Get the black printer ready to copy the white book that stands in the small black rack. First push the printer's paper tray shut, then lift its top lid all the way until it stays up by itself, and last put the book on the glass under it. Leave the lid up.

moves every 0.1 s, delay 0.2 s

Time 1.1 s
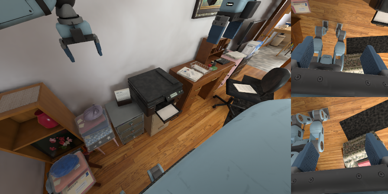C547 R575528351500600500585500553094e660501301 L446543350500600500585500553094e385515273

hold
R500501500 L500501500
R500503500e500503500 L500503500e500503500
R500507500e500507500 L500507500e500507500
R500510500e500510500 L500510500e500510500
R500513500e500513500 L500513500e500513500
R500516500e500516500 L500516500e500516500
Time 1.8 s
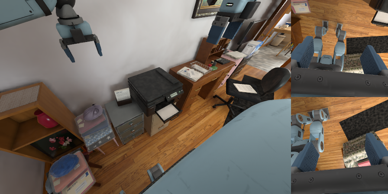C547 R575528351500600500585500553094e660501301 L446543350500600500585500553094e385515273

R500519500e500519500 L500519500e500519500
R500521500e500521500 L500521500e500521500
R500524501e500523500 L500524500e500523500
R500526501e501524500 L500525501e500524500
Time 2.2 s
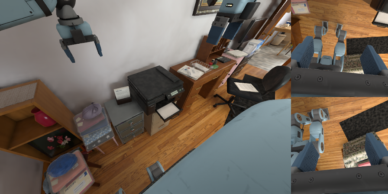C547 R575528351500600500585500553094e660501301 L446543350500600500585500553094e385515273

R500525500e501524500 L500525501e500524500
R500521499e500522500 L500522500e500522500
R500521499e500521500 L500521499e500521500
R500521500e500521500 L500521500e500521500
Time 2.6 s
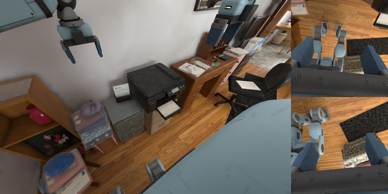C547 R575529351500600500585500552094e660502301 L446545350500600500585500553094e385516273

R500521500e500521500 L500521500e500521500
R500521500e500521500 L500521500e500521500
R500520500e500520500 L500520500e500520500
R500518500e500519500 L500519500e500520500
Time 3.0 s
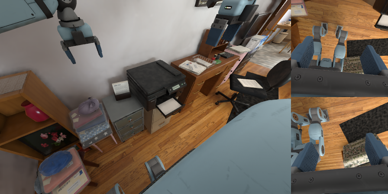C547 R575529351500600500585500553094e660502301 L446545350500600500585500553094e385516273

R500520500e500520500 L500520500e500520500
R500521500e500521500 L500520500e500520500
R500520500e500520500 L500520500e500520500
R500519500e500519500 L500519500e500519500
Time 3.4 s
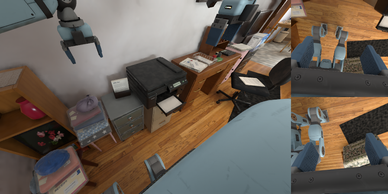C547 R575529351500600500585500553094e660502301 L446545350500600500585500553094e385516273

R500519500e500519500 L500519500e500519500
R500519500e500519500 L500519500e500519500
R500519500e500519500 L500519500e500519500
R500520500e500520500 L500520500e500520500
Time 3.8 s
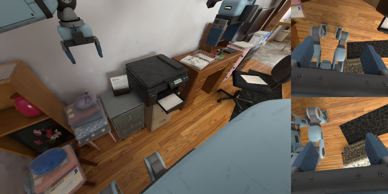C547 R575529351500600500585500553094e660502301 L446545350500600500585500553094e385516273

R500520500e500520500 L500520500e500520500
R500519500e500520500 L500519500e500520500
R500519500e500520500 L500519500e500520500
R500520500e500520500 L500521500e500520500
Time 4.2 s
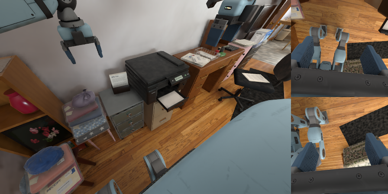C547 R575529351500600500585500553094e660502301 L446545350500600500585500553094e385516273

R500520500e500520500 L500521500e500520500
R500519500e500520500 L500519500e500520500
R500520500e500520500 L500520500e500520500
R500520500e500520500 L500519500e500519500
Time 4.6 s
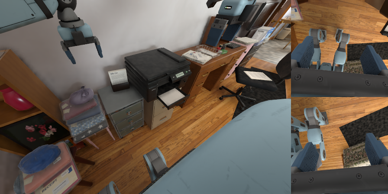C547 R575529351500600500585500553094e660502301 L446545350500600500585500553094e385516273

R500520500e500520500 L500520500e500520500
R500520500e500520500 L500520500e500520500
R500520500e500520500 L500520500e500520500
R500520500e500519500 L500519500e500520500
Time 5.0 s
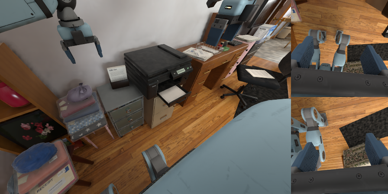C547 R575529351500600500585500553094e660502301 L446545350500600500585500553094e385516273

R500519500e500519500 L500519500e500519500
R500519500e500519500 L500520500e500519500
R500518500e500519500 L500518500e500519500
R500519500e500519500 L500519500e500519500
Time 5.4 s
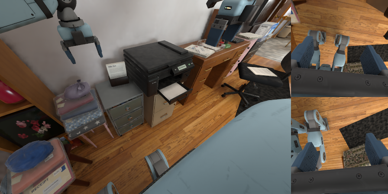C547 R575529351500600500585500553094e660502301 L446545350500600500585500553094e385516273

R500520500e500519500 L500520500e500519500
R500519500e500519500 L500519500e500519500
R500518500e500519500 L500518500e500519500
R500517500e500518500 L500517500e501518500
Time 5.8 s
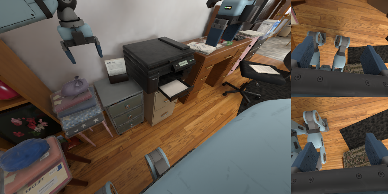C547 R575529351500600500585500553094e660502301 L446545350500600500585500553094e385516273

R500515500e499517500 L500515500e501517500
R500512500e499514500 L500512500e501514500
R500508500e499510500 L500508500e501510500
R500505500 L500505500
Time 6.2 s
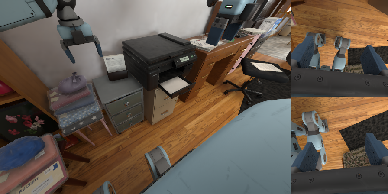C547 R575528351500600500585500553094e660502301 L446544350500600500585500553094e385515273

hold
hold
hold
R502504501500500500488e502500496
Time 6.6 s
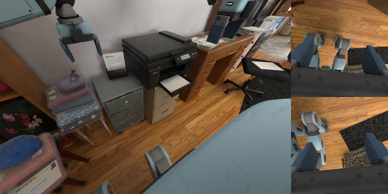C547 R575527351500600500585500553094e660501301 L446543350500600500585500553094e385515273

R511519503503500502500e507503482
R521536506506500503476e513506468
R525544507507500504500e513505463
R522546508507500505488e510501465
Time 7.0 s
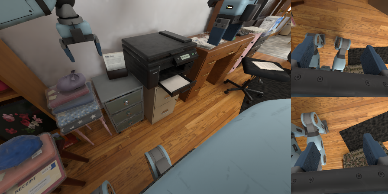C547 R577531351499600502585500552082e661501298 L446543350500600500585500553094e386515272

R516548507507500505500
R512550507508500504489
R506551506508501504500
R501551506508501505489
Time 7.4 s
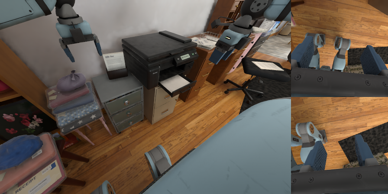C547 R586551355492599512585501553058e666503284 L446543350500600500585500553094e385515273

R496550506508500505500
R492550505508500504490
R487550505508500504500
R484549504507500505491
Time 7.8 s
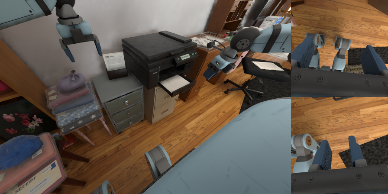C547 R587574358485596524585500552036e666504282 L446543350500600500585500553094e385515273

R482548504507500505500e499523529
R480547504508501505492
R477546503508501504500
R476545503507500504492
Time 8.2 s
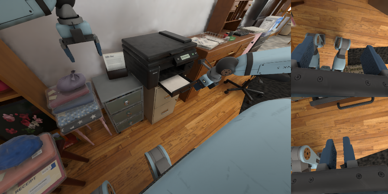C547 R581596360479591535585500552017e666510293 L446543350500600500585500553094e385515273

R475545503507500504500
R476541502507500504500
R485525502
R495508501
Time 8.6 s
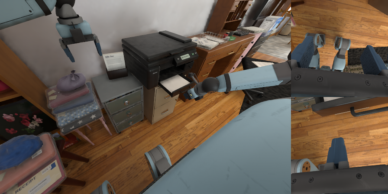C547 R570616361473585545586500551000e663525309 L446543350500600500585500553094e385515273

hold
hold
hold
hold
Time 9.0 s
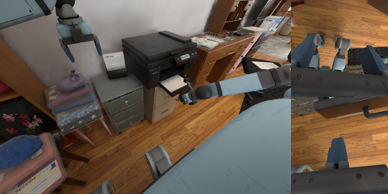C547 R566622362471583548586500551000e660530314 L446543350500600500585500553094e385515273

hold
R501500500
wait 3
R493500512
R485500524
R481500530
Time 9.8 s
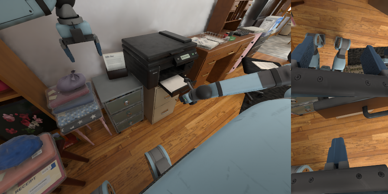C547 R567622362471583548586500551000e661530314 L446543350500600500585500553094e385515273

R480500533
R478499537
R475499541
R474500543
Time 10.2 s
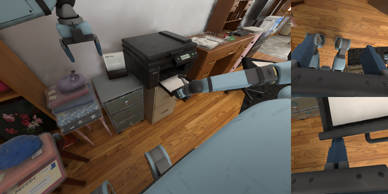C547 R559622374472583547586500551000e656538322 L446543350500600500585500553094e385515273

R475500542
R480499533
R486499523e486508514
R493499512e492502508
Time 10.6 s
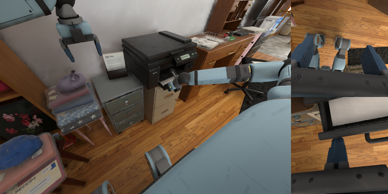C547 R548622392472583547586500552000e647548333 L446543350500600500585500553094e385515273

hold
hold
hold
R501484500507500504500
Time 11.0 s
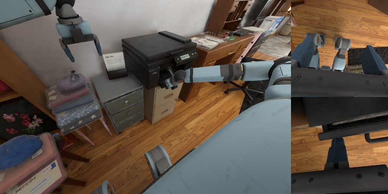C546 R546622395472584546586500551000e644549336 L446543350500600500585500553094e385515273

R509467490512500507500
R515455486513500508500
R515452493514500509500
R512454507514500509500
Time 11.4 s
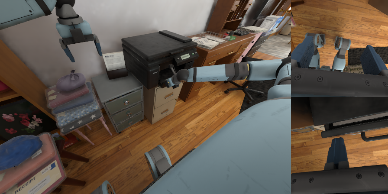C547 R548615393469579553586500551000e649545331 L446543350500600500585500553094e385515272

R509454516513500508500
R507452520513500508500
R506454521513500508500
R503460524511500507500
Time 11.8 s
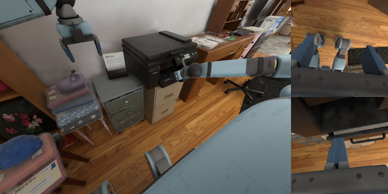C547 R553595395460562568586500551000e657536321 L446543350500600500585500553094e385515273

R499467527509500506500
R492480528506500504500
R488491526
R491497516501500500500
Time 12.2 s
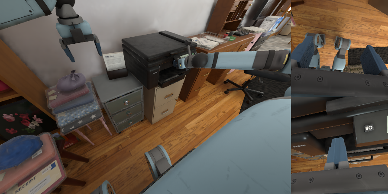C547 R555577406454545577586500551000e658534318 L446543350500600500585500553094e385515273

R497499506501500500500
R501499500
hold
R500500500
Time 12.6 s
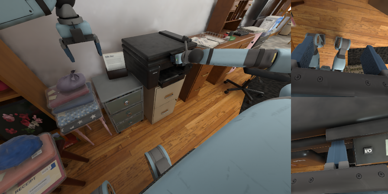C547 R551574413454543578586500551000e655537323 L446543350500600500585500553094e385515273

hold
R500493500
R500481500501500501500
R500470500503500502500
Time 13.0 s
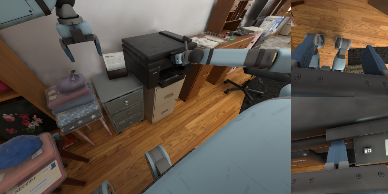C547 R551574413454542578586500551000e655537323 L446543350500600500585500553094e385515273

R499457501505501502500
R498451503505501503500
R497448505506501504500
R495447508507501504500
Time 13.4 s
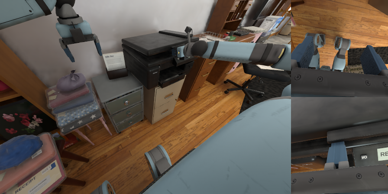C547 R551561413453538580586500551000e656536322 L446543350500600500585500553094e385515272

R494448510507501504500
R493449512506501504500
R491449514506501503500
R490451516507501503500
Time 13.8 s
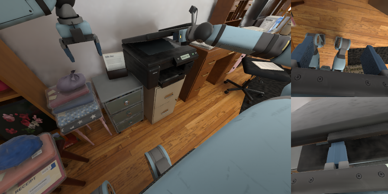C547 R549539417453529583587500550000e655536324 L446543350500600500585500553094e385515272

R489453518507501504500e483503522
R488455520507501504500e481501523
R487456521507501504500e479501524
R486458523507501504500
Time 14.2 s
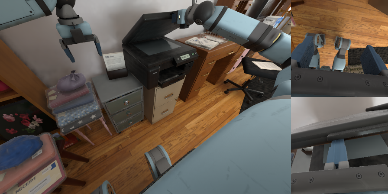C547 R544520425453520586588500548000e648539332 L446543350500600500585500553094e385515272

R484460526507501504500
R483463528506502504500
R482465530506502504500
R480468533506501503500
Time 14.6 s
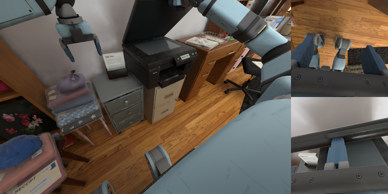C546 R538501435453509588588500547000e638539344 L446543350500600500585500553094e385515273

R479470535506501503500
R479473536506501503500
R478476537506501503500
R478479539506501503500
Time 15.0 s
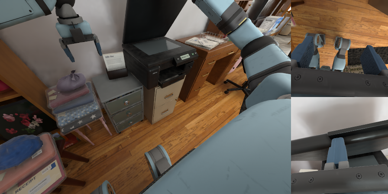C546 R530486448454499589589500546000e622538355 L446543350500600500585500553094e385515273

R477481540506501503500
R479486537504502502500
R484492529502501501500
R490498520501501501500
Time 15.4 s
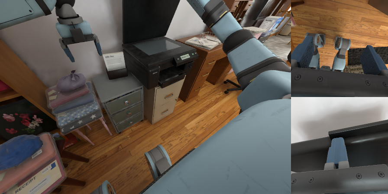C546 R521474463456488589589500545000e605535364 L446543350500600500585500553094e385515273

R495503512
hold
hold
R505515489496501501513
R510525474493501503525
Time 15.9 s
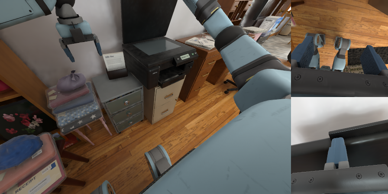C546 R518472469457486589590500544000e596532366 L446543350500600500585500553094e385515273

R506526474489502506500
R495524483485502508512
R486524491484502509500
R484525495484503509509
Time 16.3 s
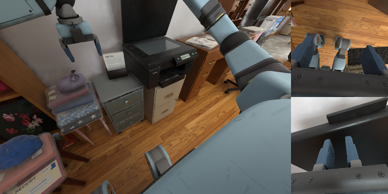C547 R520479460459492591590509542025e603537364 L446543350500600500585500553094e385515273

R484524496484503509500
R483523494484503508507
R482525492483504508500
R482526491484504509507
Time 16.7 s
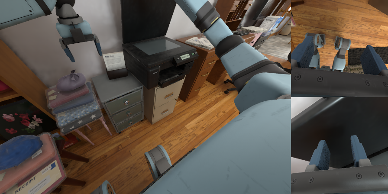C547 R514489457462508592589531534044e599540365 L446543350500600500585500553094e385515273

R482526490484504509500
R482527489484504508507
R481527488484504508500
R481528488484505508506
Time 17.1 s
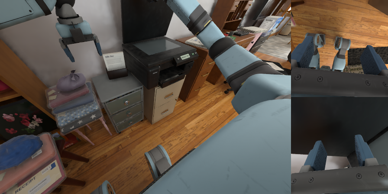C547 R506500453465526590585549518058e593543367 L446543350500600500585500553094e385515273

R481528487484505508500
R481529486484505508505
R481529486484505507500
R480529486484505507505
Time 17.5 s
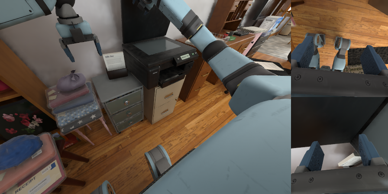C547 R498512448467543584578562499071e587546368 L446543350500600500585500553094e385515273

R480529488484505508500
R479530489484505508504
R479531491484505507500
R477531492484505507504
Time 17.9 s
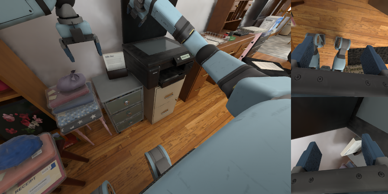C547 R489525442467559574570568477081e580551368 L446543350500600500585500553094e385515273

R477531494484506507500
R476532496484506507500
R475533498484506507500
R474534500485506507504
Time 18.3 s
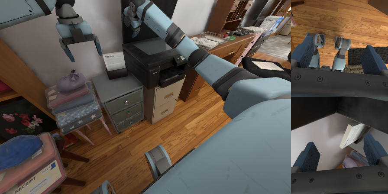C547 R479539439465571561559567455089e571555368 L446543350500600500585500553094e385515273

R473534503485506507500e469512496
R472535506484506507500
R471535509484506507500
R471535511484506506500
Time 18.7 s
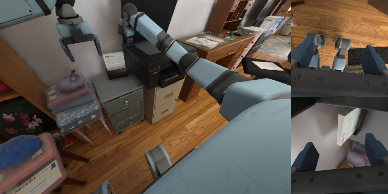C547 R468554439462580546547559435093e560561367 L446543350500600500585500553094e385515273

R469535513484506506500
R471533514486506506500
R482521508492504503500
hold
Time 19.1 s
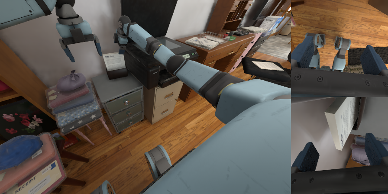C547 R455570444457586528535544417093e543560364 L446543350500600500585500553094e385515273

hold
R501499501
hold
R499502501
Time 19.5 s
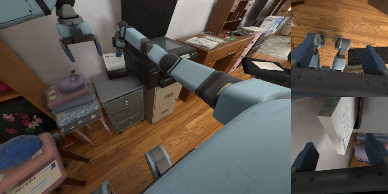C547 R450575446456587524530539413093e536558363 L446543350500600500585500553094e385515273

R496513501498500500500
R493526502497500499500
R492530502497500499500
R493526501498500499497
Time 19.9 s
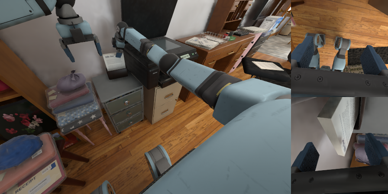C546 R449577446456587523530538413093e535558362 L446543350500600500585500553094e385515273

R495518500498500499500
R497511500498500499475
R499505498498500499500
R501502495497500499480
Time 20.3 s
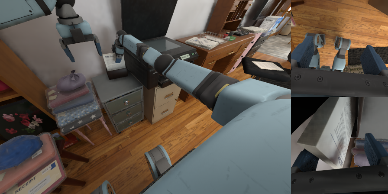C547 R447589447457588519531534411090e528557360 L446543350500600500585500553094e385515273

R503500493495500499500
R504499490494500498486
R504499490494500497500
R503500491494500498500
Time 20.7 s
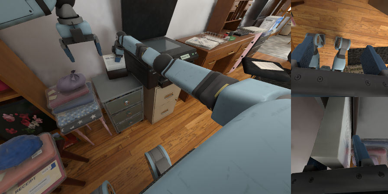C547 R447590445459590514532529410050e527557360 L446543350500600500585500553094e385515273

R501500494496500499500
hold
R500500500
R500500500500500500464
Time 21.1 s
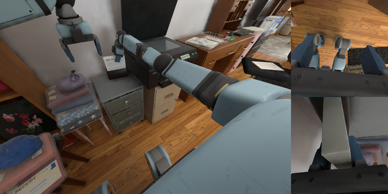C547 R448590441461592507532521408036e528557360 L446543350500600500585500553094e385515273

hold
hold
hold
hold
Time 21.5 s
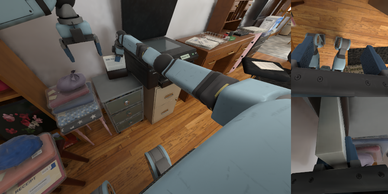C547 R448590441461592507532521408024e528557360 L446543350500600500585500553094e385515273

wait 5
R500483497
R501465495e504493503
R502454494
R502454494
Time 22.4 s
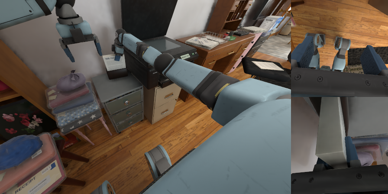C547 R448586440462592507532520408024e529557360 L446543350500600500585500553094e385515272

R502456495
R502460495
R501475497
R500491499
